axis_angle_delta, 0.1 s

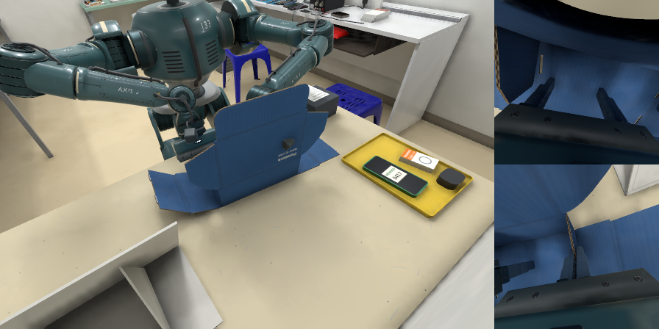R 485 -120 52, 47 0 -88, 0 -100 -1, 3. L 483 42 15, 0 0 -100, -3 -100 0, 80. Base. Camera 943 -224 518, -67 31 -68, 47 88 -7

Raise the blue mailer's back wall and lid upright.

right position: 0.0 0.0 -0.4; rotation: 0.14 0.99 -0.02 0.7; gripper: 0.5
left position: 0.0 0.2 -1.2; rotation: 0.05 0.49 0.87 0.7; gripper: 8.0
base: 0.0 0.0 0.0
